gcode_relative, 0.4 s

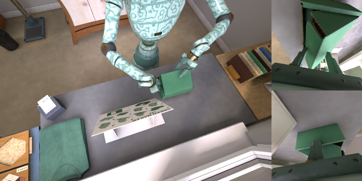R 510 -115 79, 3 54 -84, -100 4 -1, 0. L 467 41 135, 24 -51 -83, 96 -2 29, 56. Base. Camera 788 -371 872, -35 11 -93, 29 96 0

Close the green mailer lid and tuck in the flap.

T1 G91 G1 X0.0 Y0.0 Z0.0 A0.0 B0.0 C0.0 S0.4
T2 G91 G1 X-6.8 Y-0.3 Z-21.0 A-0.2 B-2.3 C-0.2 S55.9
